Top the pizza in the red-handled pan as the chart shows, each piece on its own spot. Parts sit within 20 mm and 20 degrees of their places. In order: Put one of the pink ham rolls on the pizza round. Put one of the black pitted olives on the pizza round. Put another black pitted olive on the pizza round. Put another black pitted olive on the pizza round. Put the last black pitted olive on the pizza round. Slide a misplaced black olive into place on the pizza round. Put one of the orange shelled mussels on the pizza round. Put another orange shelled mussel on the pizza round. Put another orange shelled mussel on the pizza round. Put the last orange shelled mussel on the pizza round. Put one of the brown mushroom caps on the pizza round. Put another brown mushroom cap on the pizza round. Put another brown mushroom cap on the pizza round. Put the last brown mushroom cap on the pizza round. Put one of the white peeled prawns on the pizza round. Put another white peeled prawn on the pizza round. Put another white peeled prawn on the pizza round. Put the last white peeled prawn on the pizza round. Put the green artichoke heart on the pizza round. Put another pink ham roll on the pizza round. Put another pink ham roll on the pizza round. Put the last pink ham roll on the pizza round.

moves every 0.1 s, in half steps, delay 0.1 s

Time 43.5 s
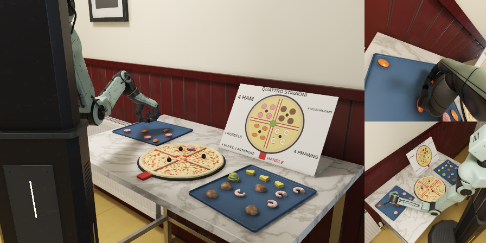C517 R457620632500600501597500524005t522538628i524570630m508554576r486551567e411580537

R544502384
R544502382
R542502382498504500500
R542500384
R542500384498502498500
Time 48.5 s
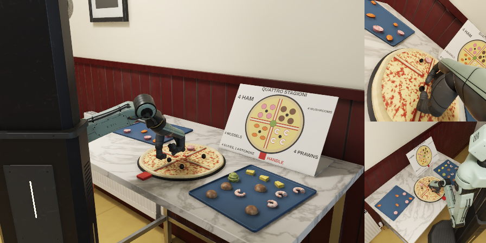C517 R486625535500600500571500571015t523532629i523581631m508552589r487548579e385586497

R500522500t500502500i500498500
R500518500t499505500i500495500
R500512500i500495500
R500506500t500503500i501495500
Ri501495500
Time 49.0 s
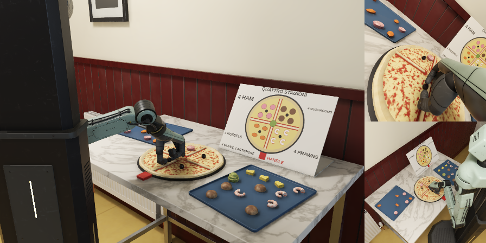C517 R486630535500600500571500571009t522536629i523576631m508552589r487548579e384586497

Rt500501500i500495500
Rt500502500i500495500
Rt500503500i501495500
Rt500500499i500498499
Rt501502498i501497497m500500498r500500498
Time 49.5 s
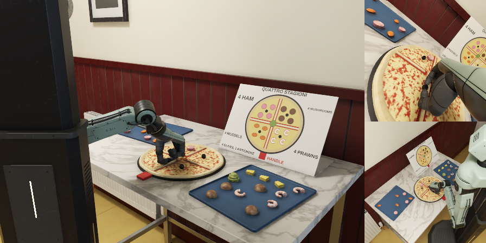C517 R486630535500600500571500571005t522538629i524571632m508552589r487548579e384586497

Rt501505497i501495496m500500496r500500496
hold
R500498500t500506498i501495498m500500496r500500496
R500492500m500500496r500500497
R500482500m500500496r500500497
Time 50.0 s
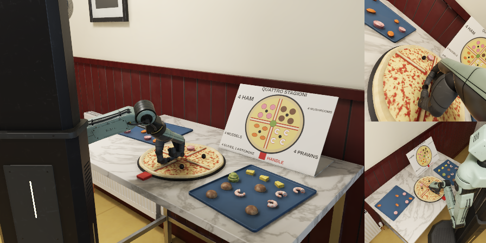C517 R485629535500600500571500571004t522538628i525570630m508553583r487548574e384586497

R500472500m500500496r500501497
R500468500
R500474500m500500496r500501497
R500482500
R500490500m500501497r500501497
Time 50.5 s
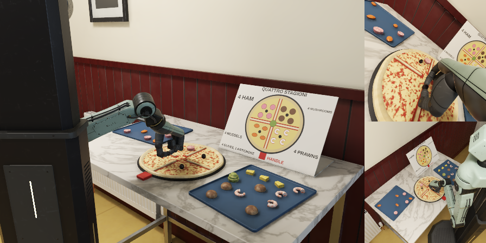C517 R485623535500600500571500570004t522538628i525570630m508553578r487550570e385586497

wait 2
Rr500502499
hold
R502498500
R498496502
R486494509500496500500
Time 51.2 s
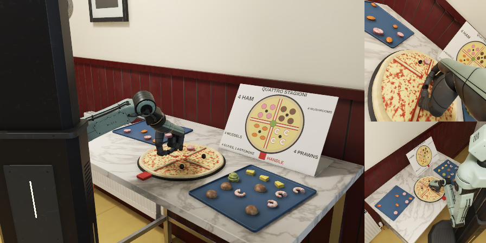C517 R485621535500600500571500571005t522538628i525570630m508554576r486552567e385586497

R473494517500492500500
R459502528500488500500
R454514534500486500500
R465528524500490500500
R483538511
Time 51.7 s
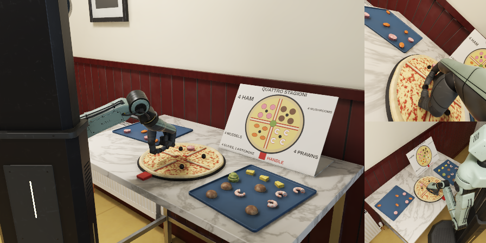C517 R476623541500600499564500577005t522538628i525570630m508554576r487552567e381585494

R496534504
R500522500t501504499i500496499
R500510500t500501500i500499500
R500506500t500499500i500500499
R500502500i501501500
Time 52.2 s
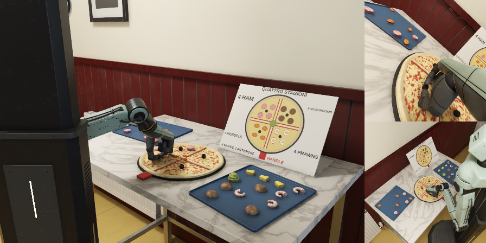C517 R475629542500600500564500577005t522538628i524571631m508554576r486552567e378585493

Rt500499499i500501499
Rt500499500i500501500
Rt500497500i499503500
Rt500495500i500504500
Rt500497500i500504500m500500502r500499502
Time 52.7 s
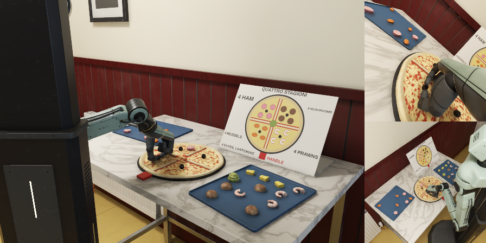C517 R475629542500600500564500577009t522535628i524574630m508554576r487552567e378585493

R500496500t500500501i499503500m500499507r500498506
R500486500i499502500m500500507
R498474504t500499500i499505500m500500507r500499506
R497462514500508500500t500496500i499506500m499500507r500499506
R495460528500516500500r500499506
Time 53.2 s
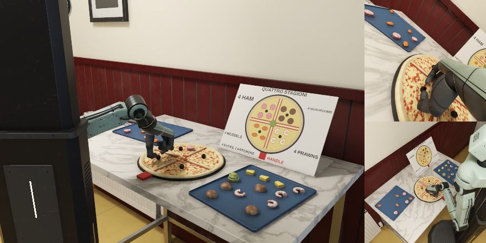C517 R475624544500600500565500576016t522532628i523581630m508553586r487550575e379585492

R494474542500524502500r500499504
R493490552500528502500m500500502r500499502
R491496557500530500500
R491496557502530498500
R491498557502532498500
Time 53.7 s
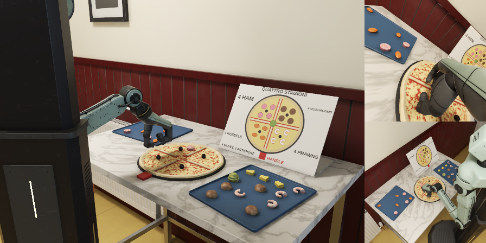C517 R473620556500600499581501558019t522530629i523583630m508553590r487548580e383585487

R491500557500532500500
R491500559500532500500
R490504567502536500500
R488506575502540502500
R488506579500542502500
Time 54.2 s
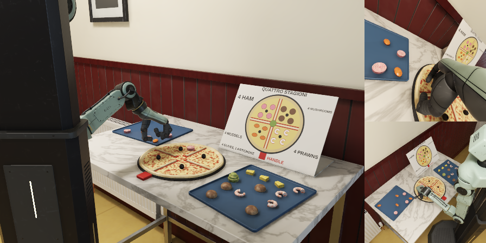C517 R470621573500600500596500529019t522530629i523583630m508553590r487548580e395587490

R486512583500546500500
R486520585500546500500
R489518565500536500500
R494510540500522502500
R497506518502510502500
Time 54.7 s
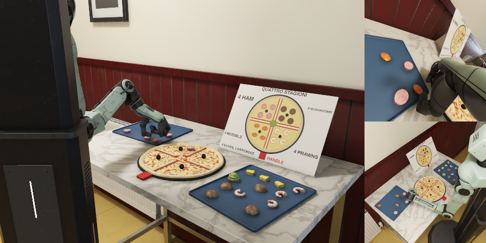C517 R467625593501600499600499490019t522530629i523583630m508553590r487548580e407587512

hold
R500502498500500500500
hold
hold
hold
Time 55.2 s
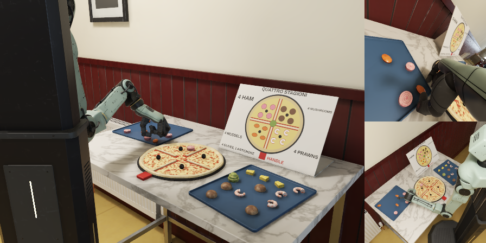C517 R467625594500600500599500487019t522530629i523583630m508553590r487548580e408587515

hold
R500508500
R500516502
R500522502
R500524500t500502500i500498500
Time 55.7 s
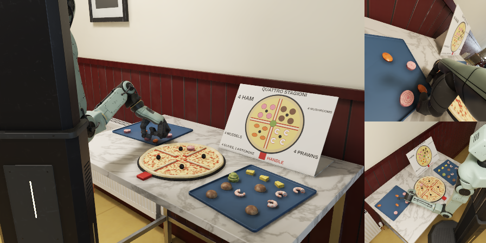C517 R467628594500600500599500488019t522530629i523583630m508553590r487548580e408587514

R500520500t500505500i500495500
R500512500t500509500i501492500
Rt500510500i501490500
Rt500508500i501495500
Rt500501500i500499500
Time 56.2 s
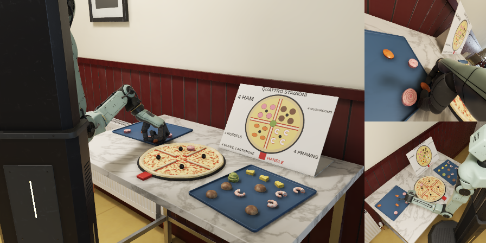C517 R467631594500600500599500488007t522538629i523576631m508553590r487548580e407587514

Rt500495499i500498499m500500499r500500499
Rt501497498i501496497m500500496r500500497
Rt501500498i501494497r500500496
Ri501497498m500500496
R500492500t500505499i500496500m500500496r500500497
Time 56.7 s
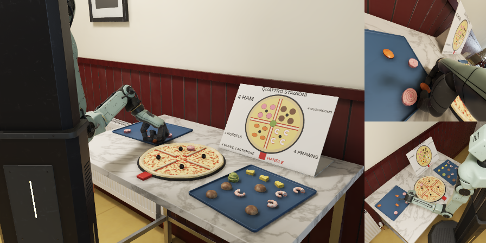C517 R467632594500600500599500488008t523536628i524573629m508553586r487548576e407587514

R500482500t500505499m500500496r500500497
R500472500i500495500m500500496r500500497
R500468502t501506498i501495499m500500496r500501497
R500474502r500501497
R500482500t501507497i501495498m500500497r500501497
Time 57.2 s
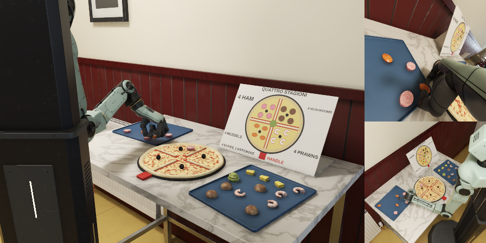C517 R467625594500600500599500488006t522536629i524571630m508553580r487549572e408587515

R500490498m500501497r500501497
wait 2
Rm500500499r500502499
hold
R503496488500494500500
R511490471500484500500
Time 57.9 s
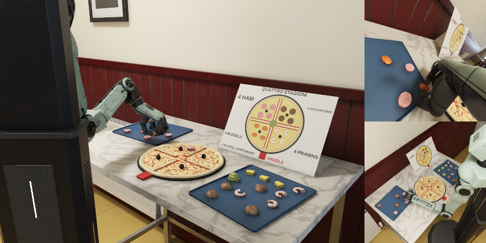C517 R467624594500600500599500488007t522537629i524571630m508554576r487552568e408586515

R519486445500470500500
R526484425500460500500
R526488419500456500500
R524494423502458500500
R524500427502462500500
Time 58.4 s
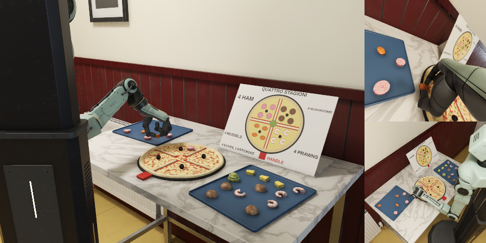C517 R473620577499600500598501521007t522537629i524571630m508554576r487552568e399588495

R522500433500464498500
R521500439500466498500
R521500441500468498500
R521502439498468498500
R521504441498470498500
